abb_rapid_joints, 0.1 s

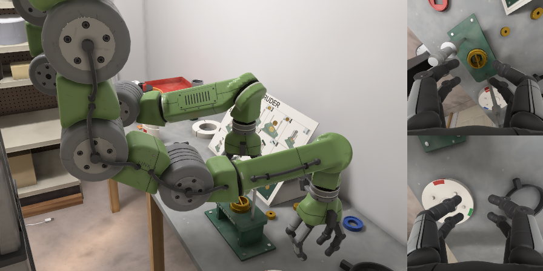R joints 11 -3 48 53 139 121 140, 519 -284 122, 0 0 -100, 98 -22 0, 45, tips 19 -31 147, 18 31 146, -18 31 147, -18 -31 146. L joints -31 -1 51 55 131 132 -51, 471 -40 174, 0 0 -100, 83 -55 0, 55, tips 19 36 147, 18 -35 147, -18 -35 147, -18 36 147. Torso joints 823. Base. Camera -24 -760 756, 42 78 -46, 89 -46 2
T_ROB_R: MoveAbsJ [11.0,-2.5,47.9,52.6,138.5,120.9,140.2], vmax, fine, tool0;
T_ROB_R: g_MoveTo 45.2;
T_ROB_R: Set_thumb [18.6,-30.6,146.9];
T_ROB_R: Set_index [18.4,30.7,146.1];
T_ROB_R: Set_middle [-18.4,31.2,146.8];
T_ROB_R: Set_ring [-18.4,-30.6,146.2];
T_ROB_L: MoveAbsJ [-31.3,-0.8,51.2,54.8,131.4,132.4,-50.8], vmax, fine, tool0;
T_ROB_L: g_MoveTo 55.5;
T_ROB_L: Set_thumb [18.6,36.0,146.5];
T_ROB_L: Set_index [18.4,-35.4,146.8];
T_ROB_L: Set_middle [-18.4,-35.5,146.7];
T_ROB_L: Set_ring [-18.4,35.8,146.6];
Set_torso [823.1];
Set_base [0.0,0.0,0.0];

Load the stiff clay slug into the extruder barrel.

T_ROB_R: MoveAbsJ [11.0,-1.8,45.6,54.6,138.1,121.7,139.8], vmax, fine, tool0;
T_ROB_R: g_MoveTo 45.4;
T_ROB_R: Set_index [18.4,31.0,146.1];
T_ROB_R: Set_middle [-18.4,30.8,146.1];
T_ROB_R: Set_ring [-18.4,-30.9,146.3];
T_ROB_L: MoveAbsJ [-31.2,-8.2,63.7,55.3,123.0,144.1,-59.4], vmax, fine, tool0;
T_ROB_L: g_MoveTo 59.6;
T_ROB_L: Set_thumb [18.6,37.2,146.5];
T_ROB_L: Set_index [18.4,-38.3,146.8];
T_ROB_L: Set_middle [-18.4,-37.3,146.7];
T_ROB_L: Set_ring [-18.4,38.4,146.5];
Set_torso [824.2];
Set_base [0.1,0.1,0.0];
